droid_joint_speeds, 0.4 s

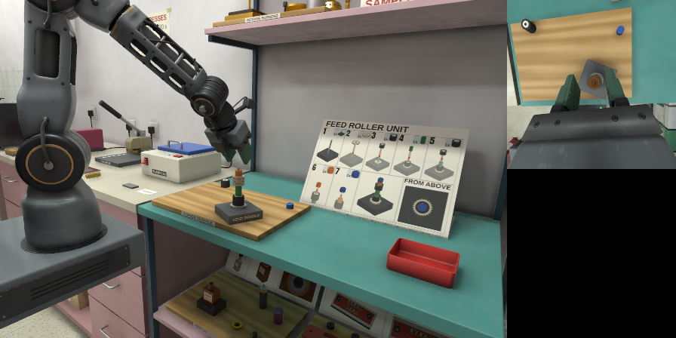R joints 32 -1 131 51 29 100, 438 -152 1048, 60 6 -79, 12 -99 1, 43. Torso joints 508. Base. Camera -189 -694 1208, 77 60 -23, 62 -78 2

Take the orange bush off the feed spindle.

[-0.04, 0.17, 0.03, 0.34, -0.14, -0.35, 0.68, 0.000, 0.000, 0.000, 0.000]
